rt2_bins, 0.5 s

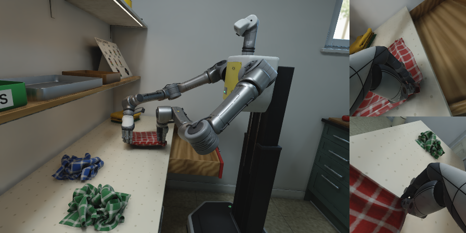R 678 -24 858, 0 -1 -100, -3 100 -1, 0, tips 19 50 132, 23 62 136, 6 59 135, -12 55 132. L 481 -36 861, 0 -3 -100, -7 100 -3, 0, tips 18 -46 133, 23 -59 135, 5 -58 135, -11 -53 131. Base. Camera 514 1059 1313, -8 -96 -26, -100 7 7

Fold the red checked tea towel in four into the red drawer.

0 128 126 133 128 128 128 255 129 129 127 128 127 128 128 127 128 128 127 128 128 125 134 128 128 128 255 128 128 128 128 128 128 128 128 128 128 128 128 128 128 128
